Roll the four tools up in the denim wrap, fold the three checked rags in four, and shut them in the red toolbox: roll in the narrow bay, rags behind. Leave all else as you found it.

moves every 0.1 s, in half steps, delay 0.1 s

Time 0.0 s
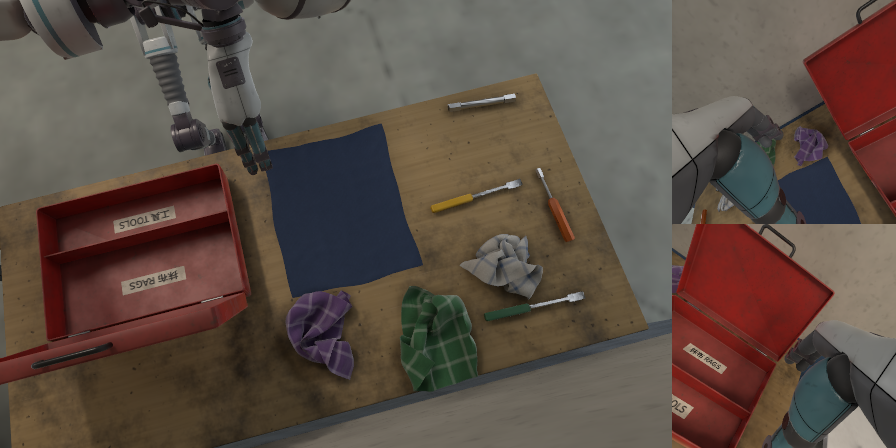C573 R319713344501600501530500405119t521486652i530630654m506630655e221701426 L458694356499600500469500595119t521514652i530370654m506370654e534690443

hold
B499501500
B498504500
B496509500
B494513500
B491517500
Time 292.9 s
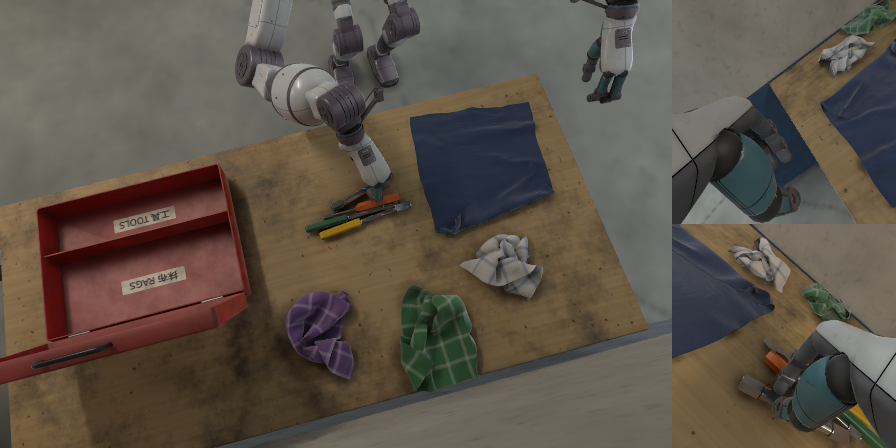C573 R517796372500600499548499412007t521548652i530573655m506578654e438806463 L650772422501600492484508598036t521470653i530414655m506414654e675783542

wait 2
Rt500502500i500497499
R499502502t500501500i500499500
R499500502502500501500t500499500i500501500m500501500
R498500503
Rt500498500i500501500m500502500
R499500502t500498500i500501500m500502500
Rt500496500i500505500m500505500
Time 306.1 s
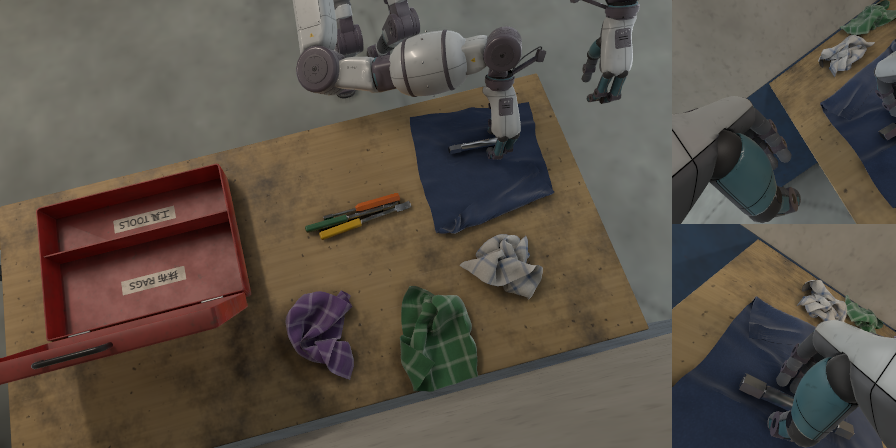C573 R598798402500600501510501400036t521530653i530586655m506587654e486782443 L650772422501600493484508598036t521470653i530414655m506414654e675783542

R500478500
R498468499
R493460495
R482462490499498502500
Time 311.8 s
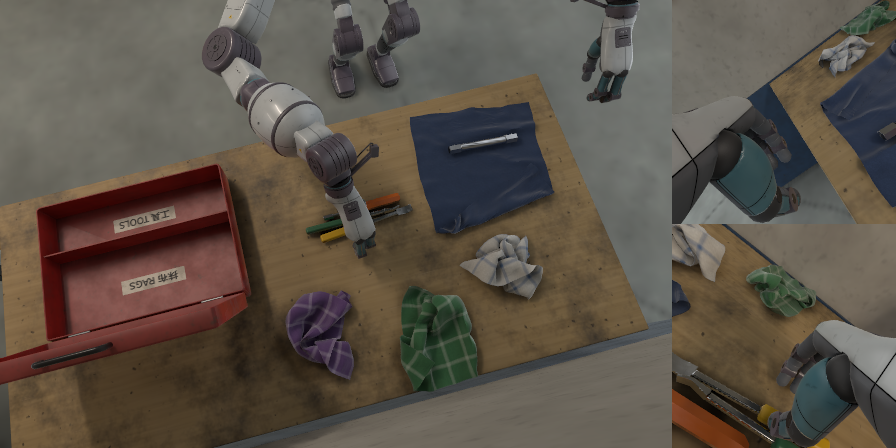C573 R508796339500600501534501406035t521531653i530586655m506587654e428771448 L650771422501600492484508598036t521470653i530414655m506414654e675783542

R504502491t501503500
R505502489t501501500
R506502485t501500500
R505502482t500499500
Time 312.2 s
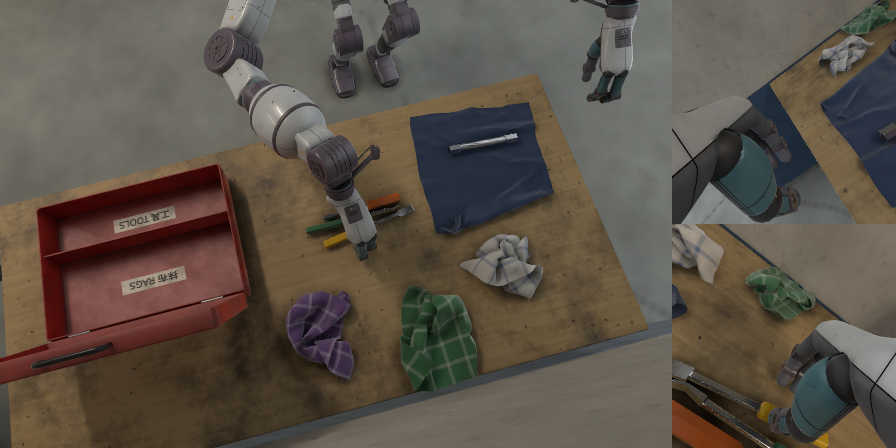C573 R509796337500600500534500406032t522534653i530586655m506587654e429771447 L650771422501600492484508598036t521470653i530414655m506414654e675783542

R504504483t500498500
R506504485t499498500
R506504485
R505504489t499500500
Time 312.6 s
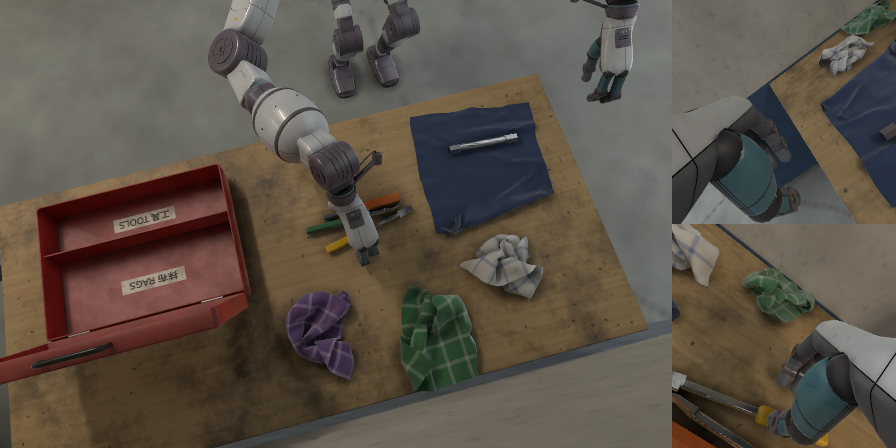C573 R510796334500600500534500406035t522530653i530586655m506587654e432770446 L650771422501600492484508598036t521470653i530414655m506414654e675783542

hold
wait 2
R500500500
R500496500
R497492501500498500500
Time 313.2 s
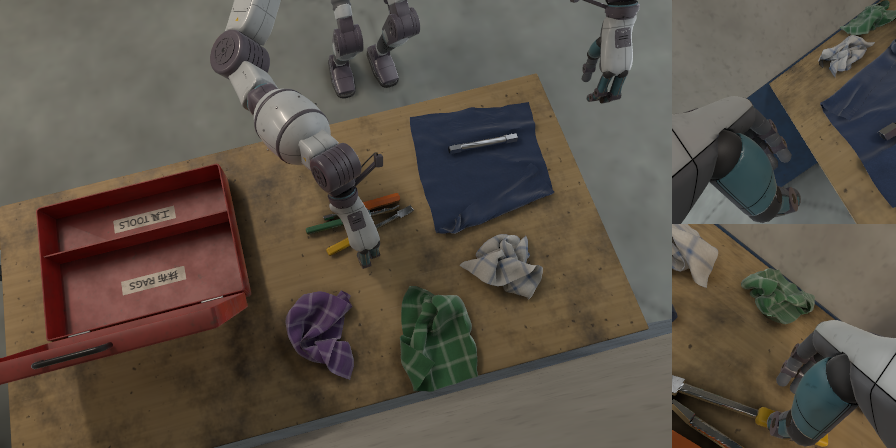C573 R511796333500600500534500406037t521529653i530586655m506587654e433770445 L650772422501600492484508598036t521470653i530414655m506414654e675783542

R496486502500496500500t500501499
R492486512500490500500
R491492520500486500500t500499500
R487500523500484500500
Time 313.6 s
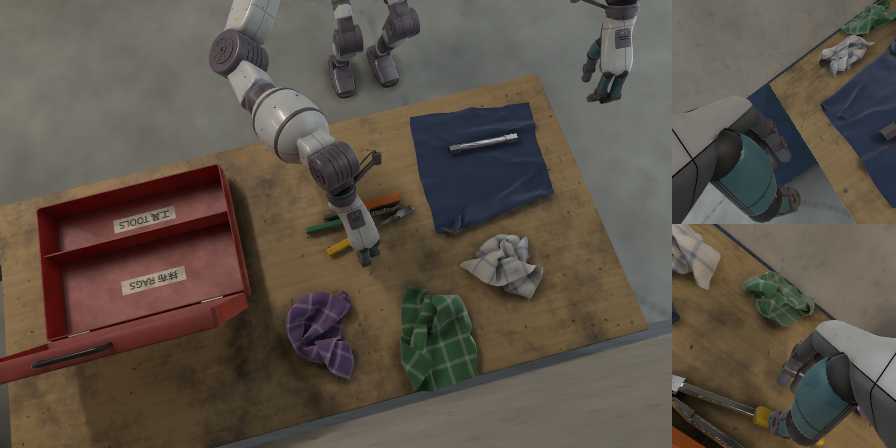C573 R510793334500600500537500407035t521531653i530586655m506587654e432769445 L650772422501600493484508598036t521470653i530414655m506414654e675783542

R491506520500486500500
R494514513500490500500
R498520506
R500516500
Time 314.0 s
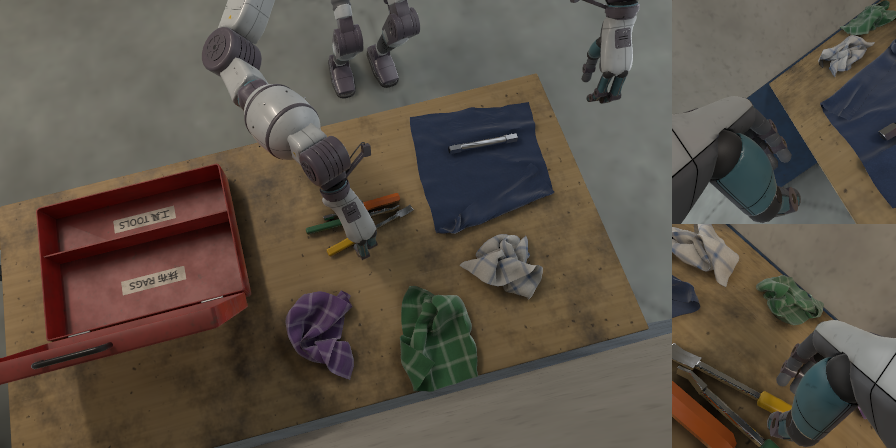C573 R508795338500600499546500411036t521529653i530586655m506587654e427771448 L650772422501600492484508598036t521470653i530414655m506414654e675783542

R500510500
R500504500
hold
hold
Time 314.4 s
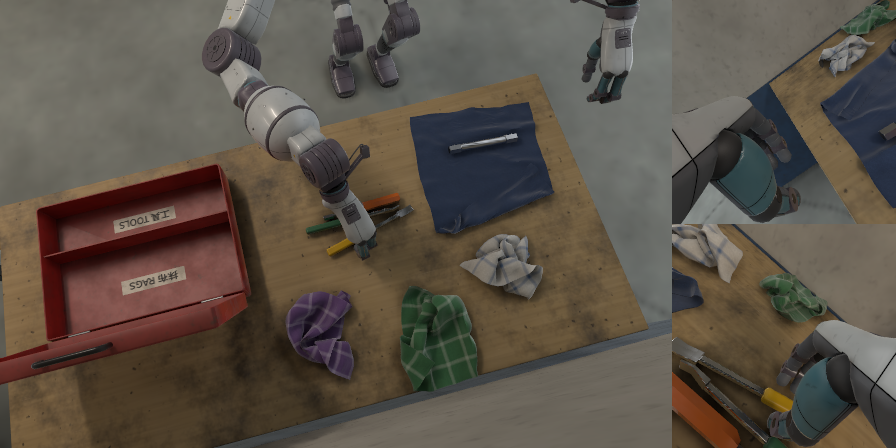C573 R508797338500600500546500411036t521529653i530586655m506587654e427772448 L650772422501600493484508598036t521470653i530414655m506414654e675783542

R500502500
R500506500
R500508500
R502510501
R502512501
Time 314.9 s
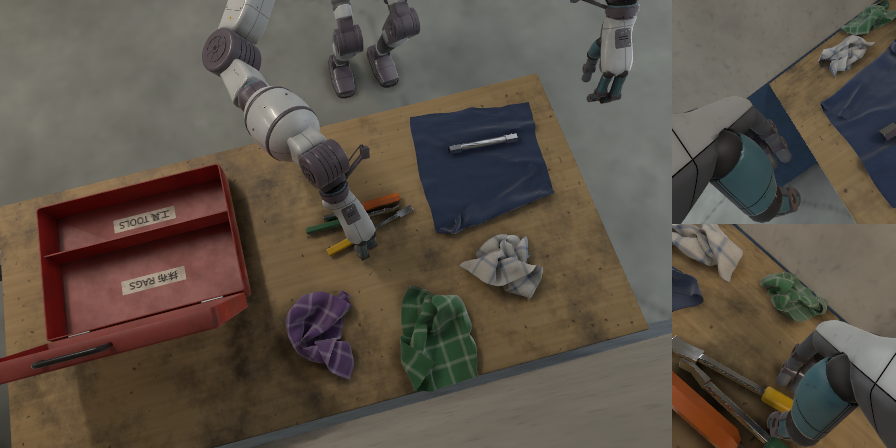C573 R508798338500600500546500411036t521530653i530586655m506587654e427772448 L650772422501600493484508598036t521470653i530414655m506414654e675783542

R500514500
R500512500
R500500500
hold
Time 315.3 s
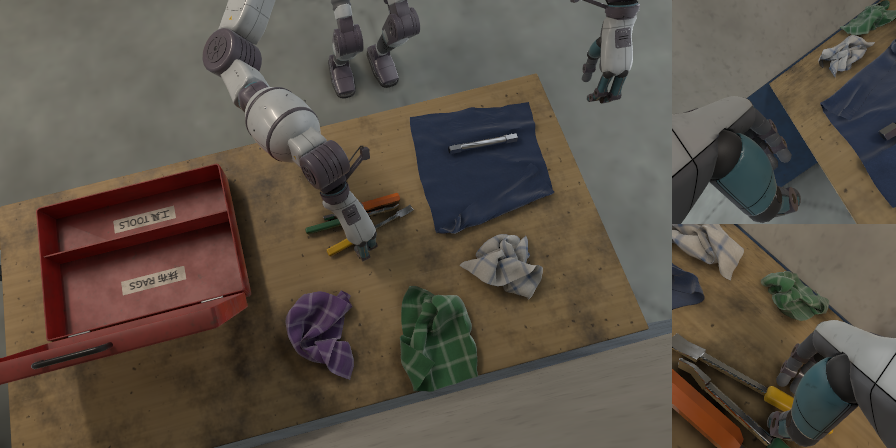C573 R508799338500600499546499411036t521530653i530586655m506587654e427773449 L650771422501600492484508598036t521470653i530414655m506414654e675783542

hold
hold
hold
hold
Rt500502500i500497500m500498500
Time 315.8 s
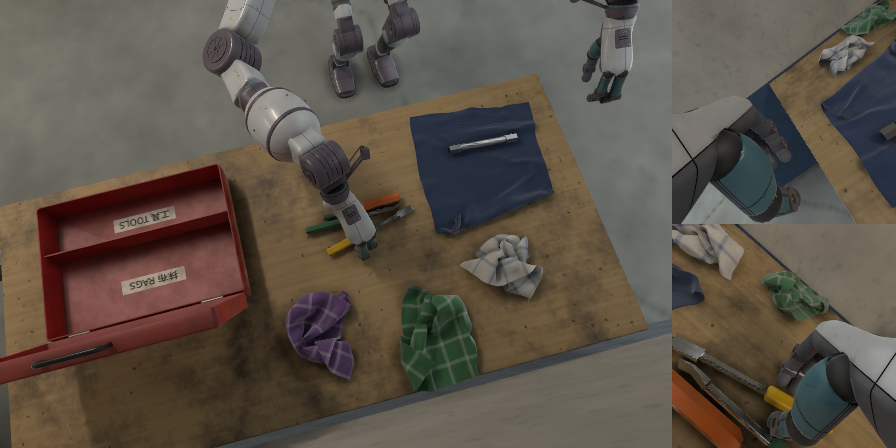C573 R508799338500600499546500411036t521530653i530586655m506587654e428773448 L650772422501600493484508598036t521470653i530414655m506414654e675783542

Rt500505500i500494500m500496500
Rm500496500
Rt500504500i500494500m500496500
Rt500504500i500494500m500496500
Ri500494500m500496500
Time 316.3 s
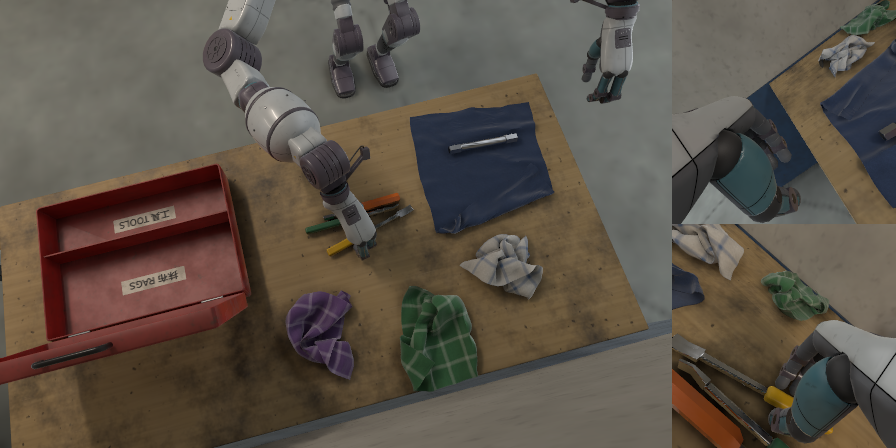C573 R508799338500600499546500411026t522535653i530580655m506582654e428773448 L650772422501600493484508598036t521470653i530414655m506414654e675783542

Rt500504500i500493499m500496500
Rt500504500i500499499m500496500
Rt500499500m500496500
Rt500499500m500496500
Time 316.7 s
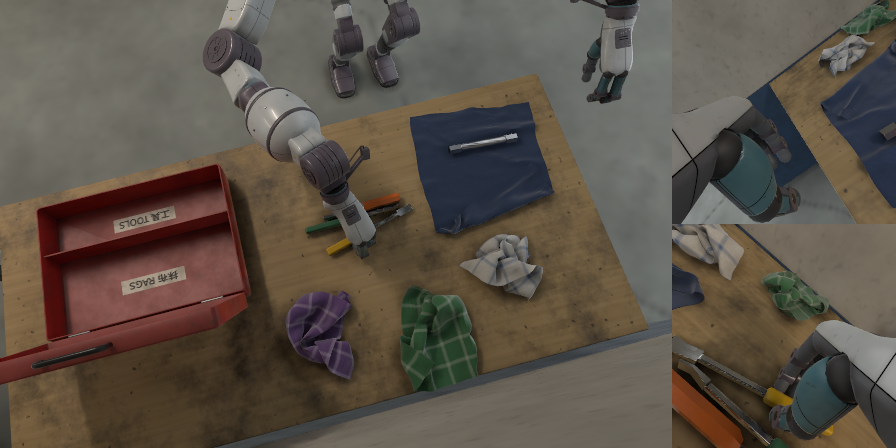C573 R508799338500600500546500411018t522538653i530575655m506577654e428773448 L650772422501600493484508598036t521470653i530414655m506414654e675783542

R499502502t500506498i500496499m500499499
Rt501516496i500490498m500498499
Rt502524493i499486496m500496498
Rt502524492i499485495m500494497
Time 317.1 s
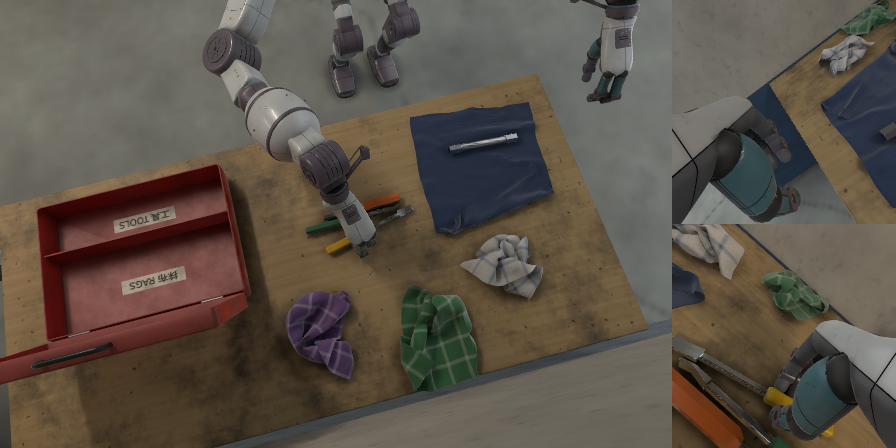C573 R508799338500600500546500411016t521539653i530575654m506576654e427773449 L650772422501600492484508598036t521470653i530414655m506414654e675783542

Rm500493497
R499504497t503522493
Ri500484494
R500502500
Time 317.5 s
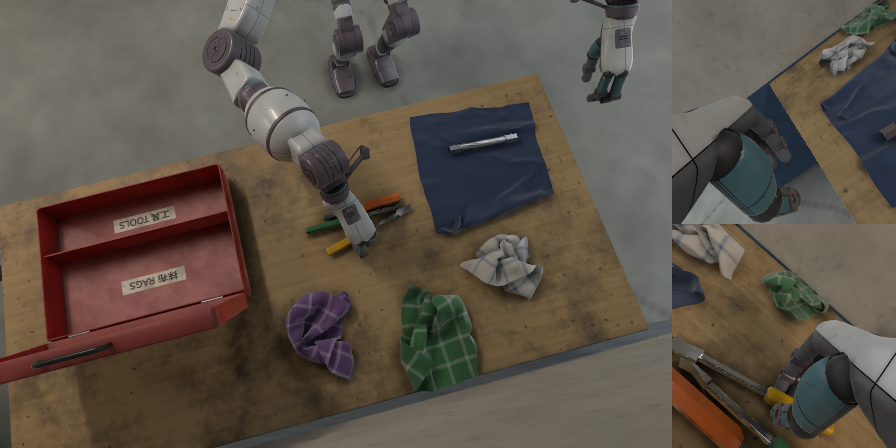C573 R508799338500600499546500411014t521540653i530574654m506576654e427773449 L650772422501600492484508598036t521470653i530414655m506414654e675783542

R500502500
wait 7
R500498500
R500494500
R500484500
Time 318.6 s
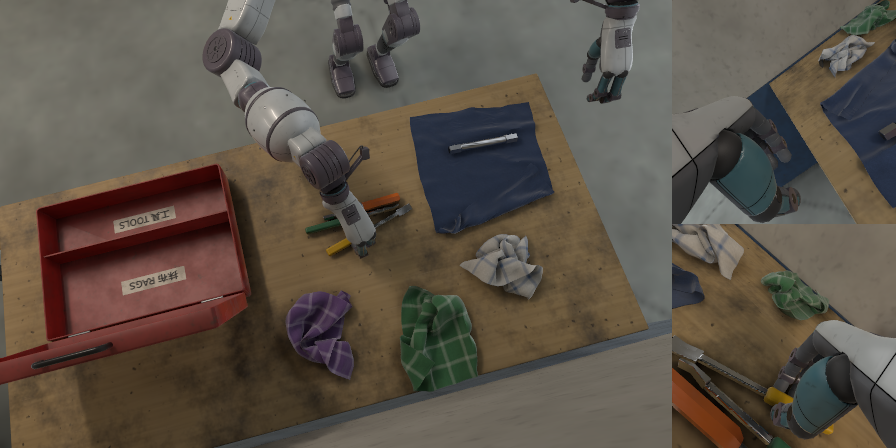C573 R508799338500600500546500411014t521540653i530574654m506576654e427773449 L650772422501600493484508598036t521470653i530414655m506414654e675783542

R500474500
R503468502
R508466503501502498500
R521468512501504498500
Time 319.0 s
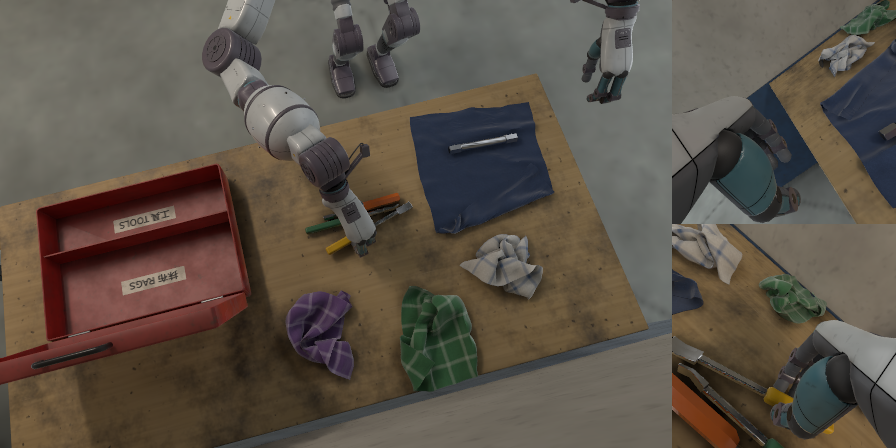C573 R508795338500600500546500411014t521540653i530574654m506576654e428771448 L650772422501600493484508598036t521470653i530414655m506414654e675783542

R534472521500506500500
R551480532499506502500
R560482539500508500500
R566486545502508501500
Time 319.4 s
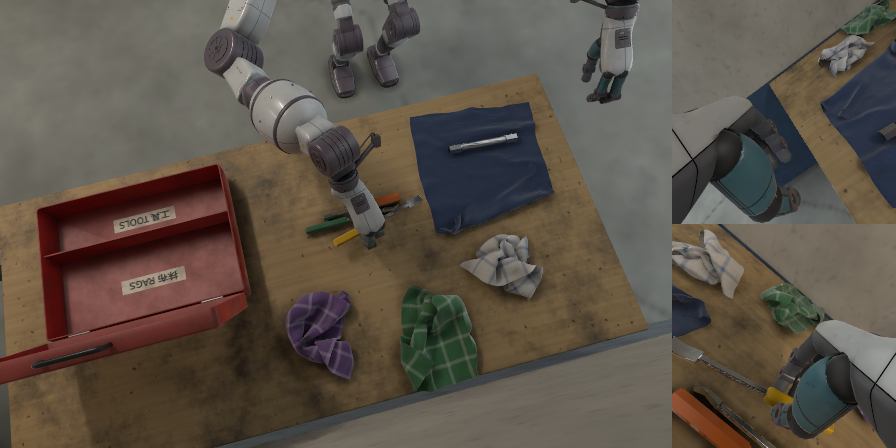C573 R514789342500600500543500410014t521540653i530574654m506576654e430771447 L650772422501600493484508598036t521470653i530414655m506414654e675783542

R567488547502510501500e523500491
R569488545500510500500
R569486545500510500500
R570486546502508501500
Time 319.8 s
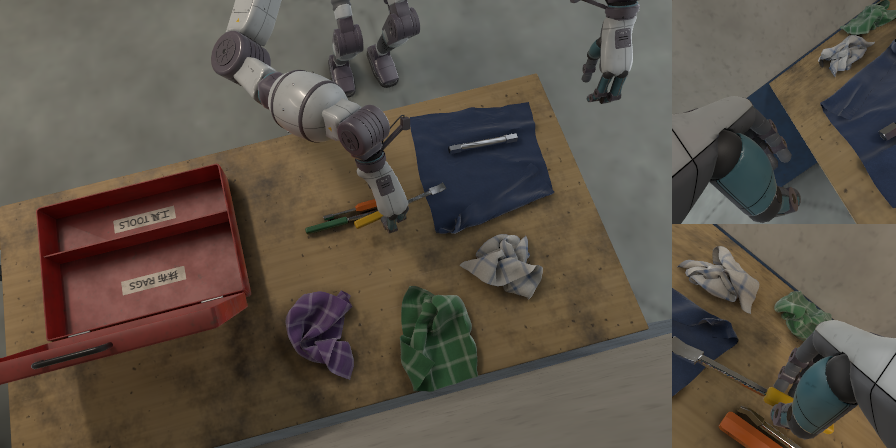C573 R528787351500600500537500407014t521540653i530574654m506576654e434771445 L650772422501600493484507598036t521470653i530414655m506414654e675782542

R570488546502508501500
R570490546500510500500
R567494547500510500500e538502490
R569498548500510500500e541502490
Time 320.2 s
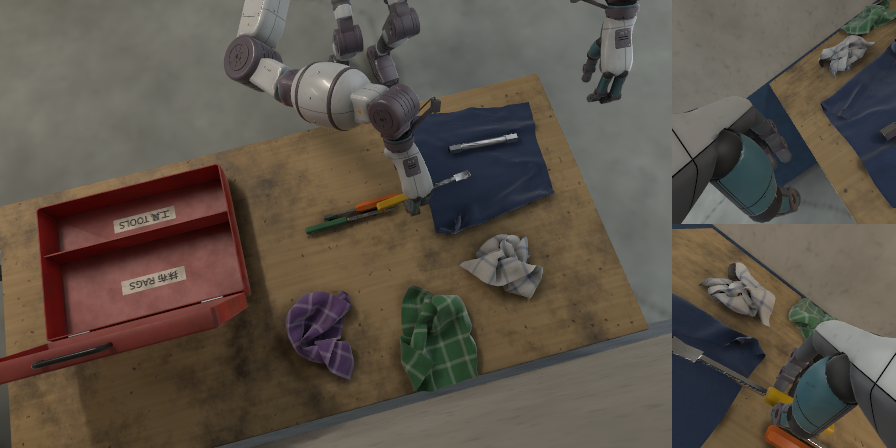C573 R542785361500600500531500405014t521540653i530574654m506576654e442773443 L650772422501600493484507598036t521470653i530414655m506414654e675782542

R567502547500510500500
R571504549500510500500
R568506549502508501500
R568506549502508501500
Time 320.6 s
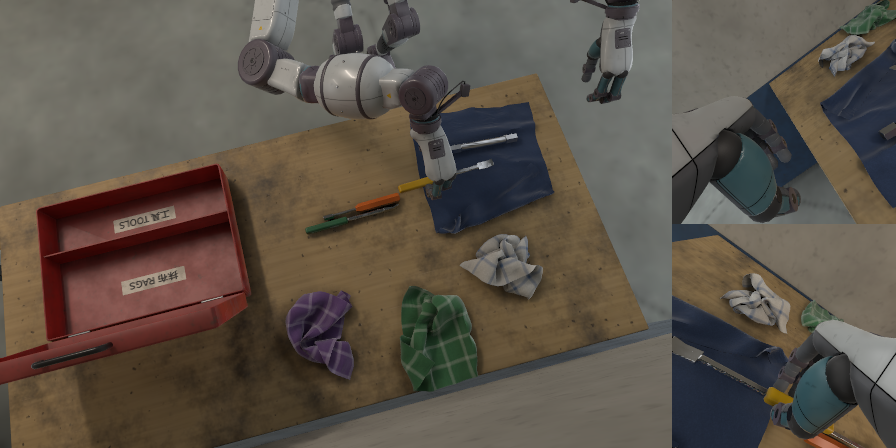C573 R556785371500600500523500403014t521540653i530574654m506576654e452774441 L650772422501600493484507598036t521470653i530414655m506414654e675783542

R566506548500510500500e552506495
R565508547500510500500e551506496
R561512542500508500500e550508498
R554518535500506500500t504522493e545512502
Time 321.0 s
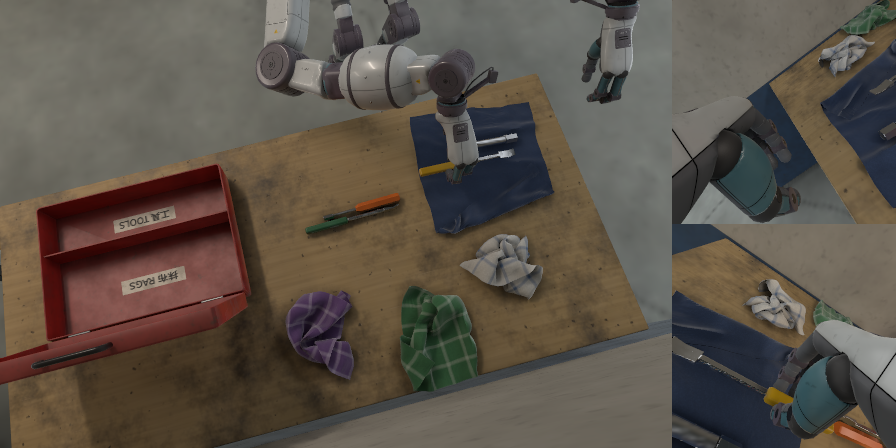C573 R571786382500600500516500401014t521540653i530574654m506576654e465777441 L650772422501600493484508598036t521470653i530414655m506414654e675783542

R543524525e537512503
R532528517500502500500e525512505
R525526510
R514520505
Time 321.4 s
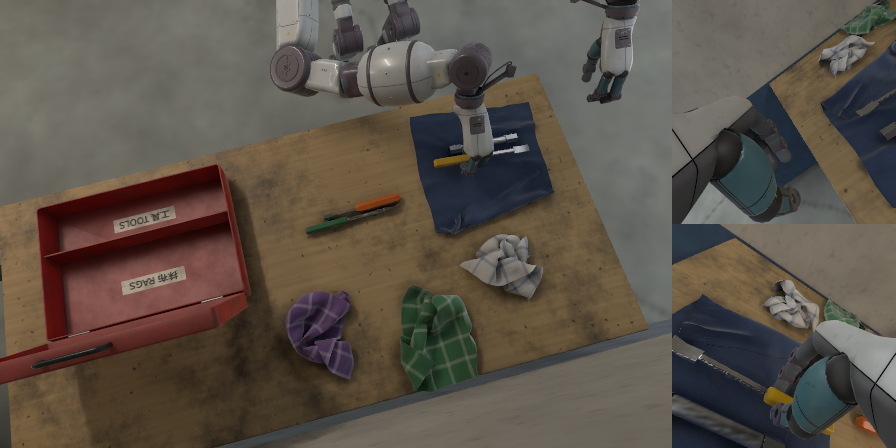C573 R579791387500600500514500401014t522540653i530574654m506576654e470779441 L650772422501600493484508598036t521470653i530414655m506414654e675782542

R508514503
hold
R502502501
hold
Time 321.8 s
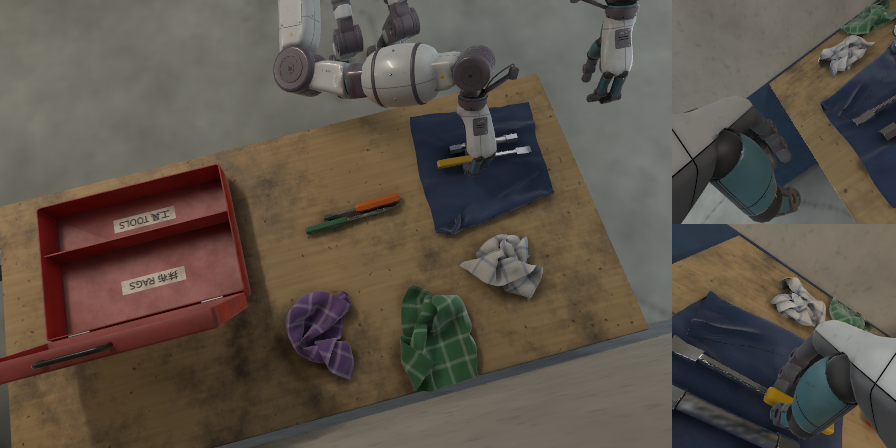C573 R581794387500600500514500401014t522540653i530574654m506576654e471780442 L650772422501600493484508598036t521470653i530414655m506414654e675782542

hold
R500500500
R500502500
R500506500
R499510502
R501510503
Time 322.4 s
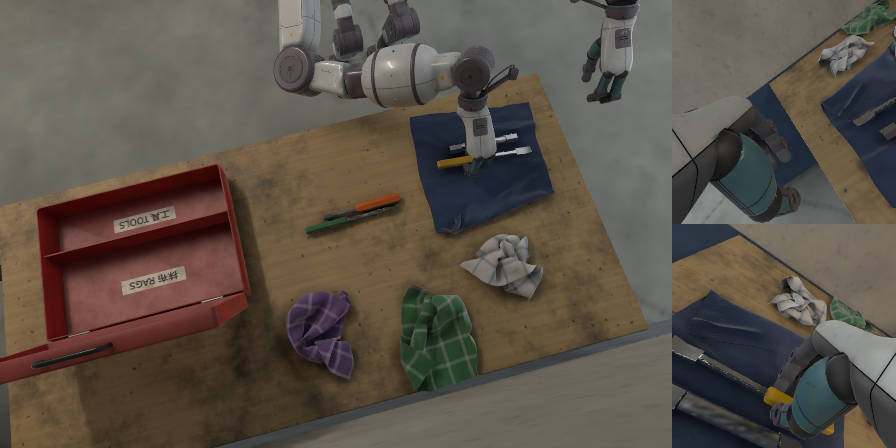C573 R581795387500600500514500401014t522540653i530574654m506576654e471780442 L650772422501600493484508598036t521470653i530414655m506414654e675782542

R501510503
R501510503
R499512502
R499508502
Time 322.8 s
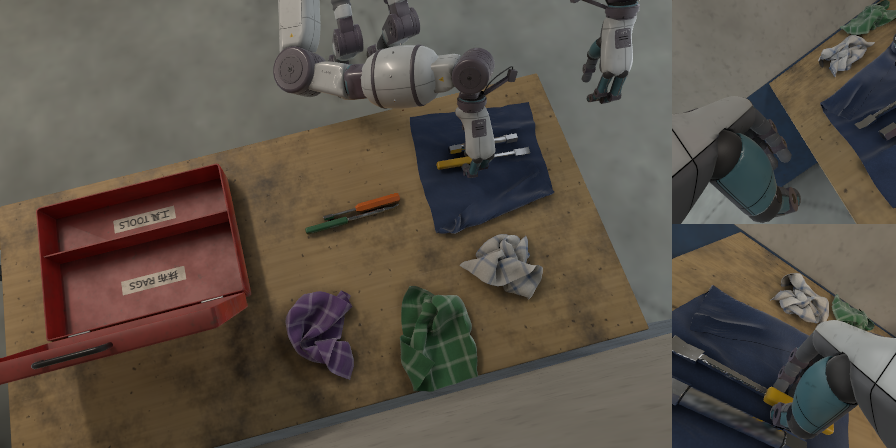C573 R581797388500600500514500401014t522540653i530574654m506576654e471782443 L650772422501600493484508598036t521470653i530414655m506414654e675782542

R499506502
hold
hold
hold
Rt503518495i499487495m500495498
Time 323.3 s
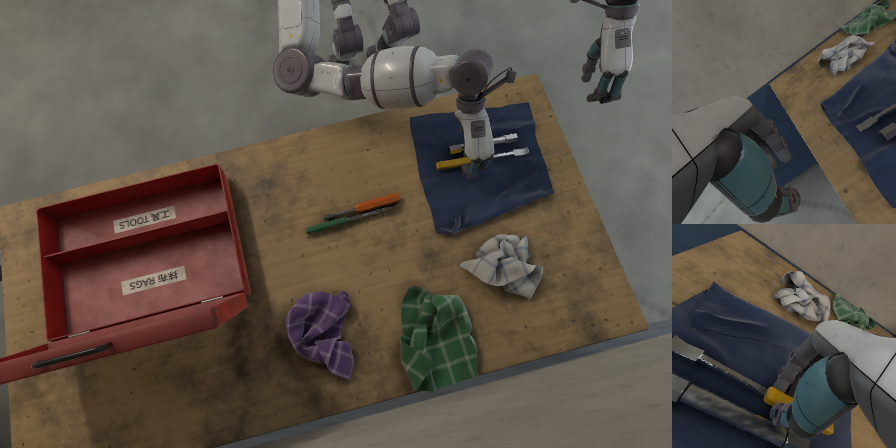C573 R581799388500600500514500401014t522540653i530574654m506576654e471783443 L650772422501600493484508598036t521470653i530414655m506414654e675782542

R500500500t501507498i499495498m500498499
Rt500499500i500501500m500501500
hold
Ri501501500m500501500
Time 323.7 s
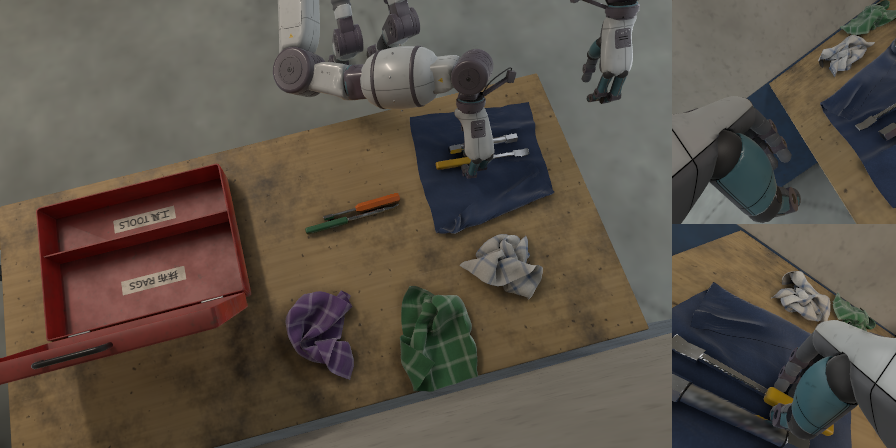C573 R581799388500600500514500401017t521538653i530576654m506577654e471783443 L650772422501600493484508598036t521470653i530414655m506414654e675782542

Rt500499500m500501500
Rt500498500i500502500m500503500
Rt500496500i500504500m500504500
Ri500503500m500502500
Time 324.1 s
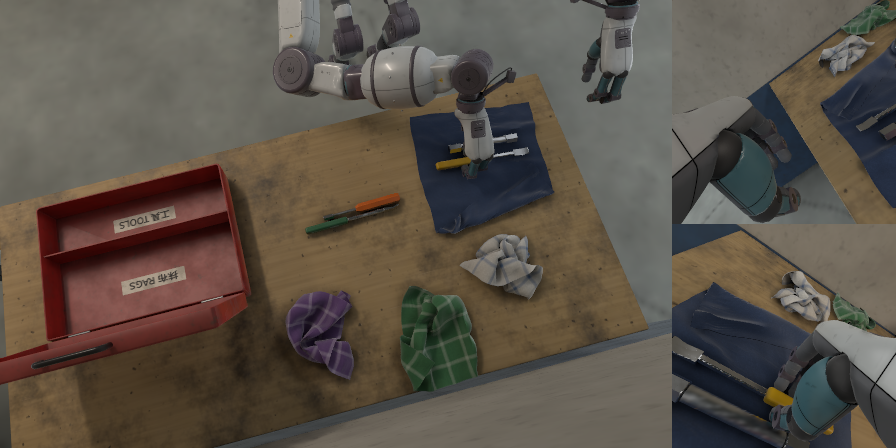C573 R581799388500600500514500401021t521537653i531577654m506579654e471783443 L650772422501600493484508598036t521470653i530414655m506414654e675782542

hold
Rt500499500
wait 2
R500496500t500497500i500504500m500503500
R500490500t500496500i499505500m500505500
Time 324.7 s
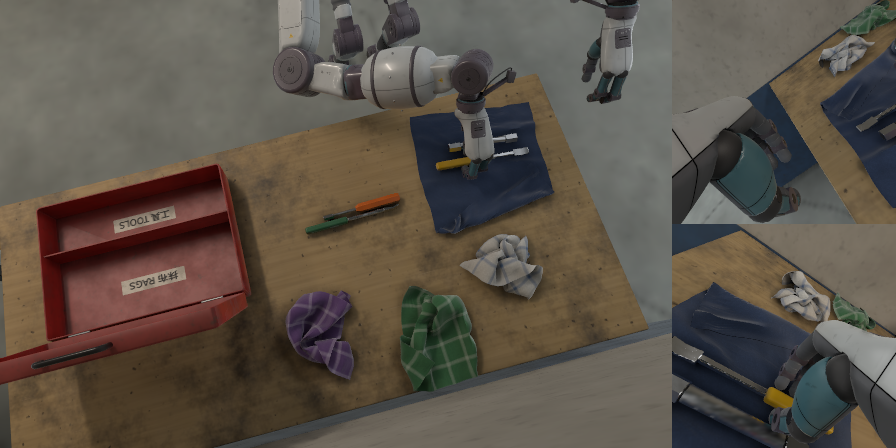C573 R581799388500600500514500401025t521534653i531580654m506580654e471783443 L650772422501600493484508598036t521470653i530414655m506414654e675782542

R500478500i499505500
R498468499
R492460497
R483460493e488476489
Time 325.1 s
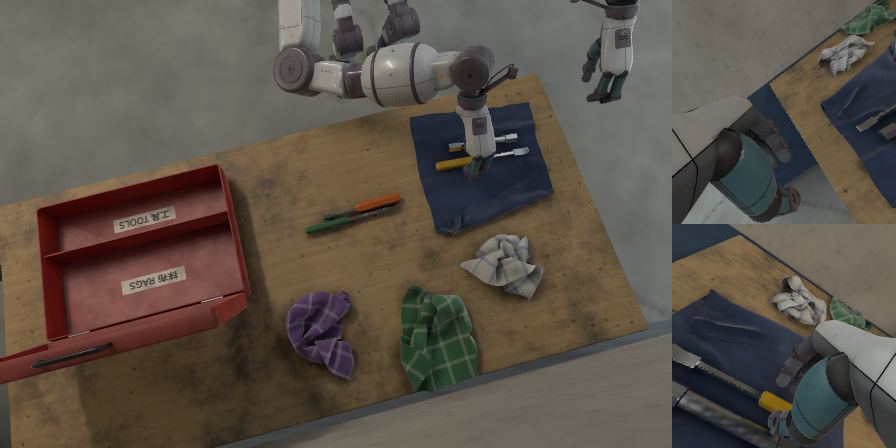C573 R580794388500600500514500401034t521531653i530585655m506585654e471781442 L650772422501600493484508598036t521470653i530414655m506414654e675782542

R461468483
R441474474500498500500
R423480467500496500500
R416484464
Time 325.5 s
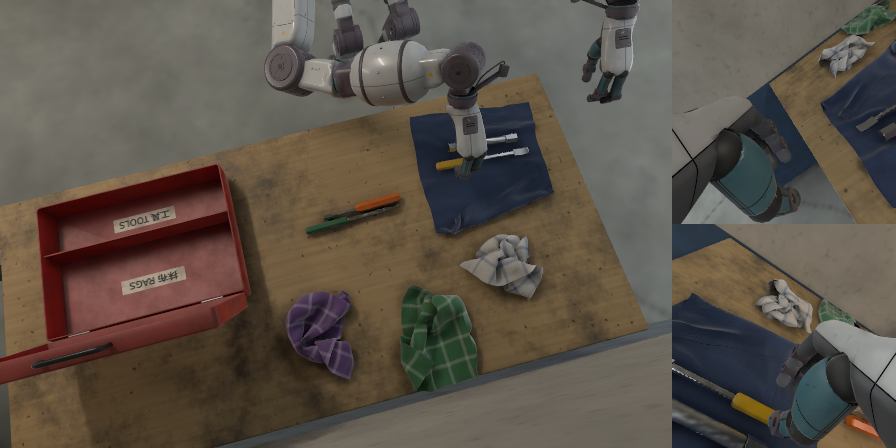C573 R572787384500600500515500401034t521531653i530585655m506585654e466778441 L650772422501600492484508598036t521470653i530414655m506414654e675783542

R412488461500498500500e426488505
R412486461500496500500
R412486461
R411486463500496500500
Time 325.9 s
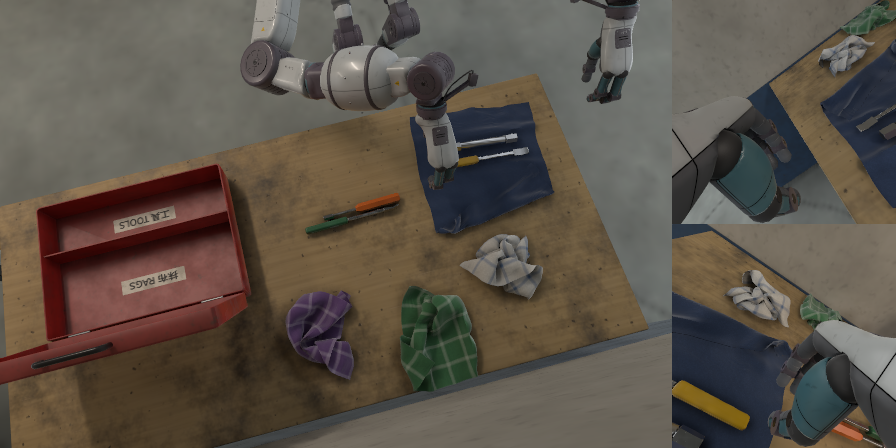C573 R554784376500600500517500402034t521531653i530585655m506585654e451775442 L650772422501600492484508598036t521470653i530414655m506414654e675783542

R412488461
R411490460500498500500e437484514
R412496461500498500500e435484516
R411500460500496500500
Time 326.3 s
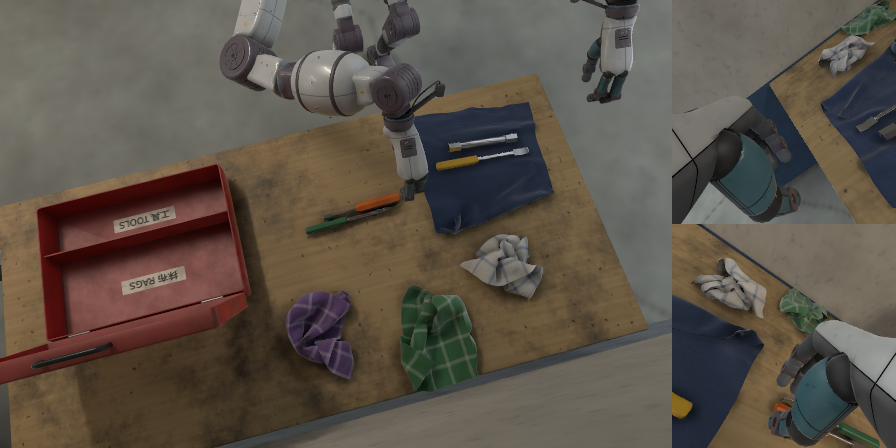C573 R536782368500600500519500402034t521531653i530585655m506585654e438774445 L650772422501600492484508598036t521470653i530414655m506414654e675783542

R412508461500496500500
R411510460500496500500
R411510460
R412510459500496500500
